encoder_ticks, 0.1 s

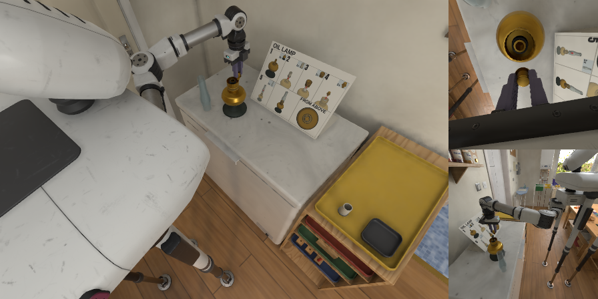R joints -62 105 84 86 75 96 68, 770 163 244, 1 0 -100, 100 -7 1, 19. Torso joints 687. Base. Camera 131 -335 818, 40 42 -82, 62 -78 -9
1343,3247,3005,3032,2905,3144,2819,19,687,0,0,2048

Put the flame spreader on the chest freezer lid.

1368,3240,3012,3092,2902,3124,2741,13,687,0,0,2048
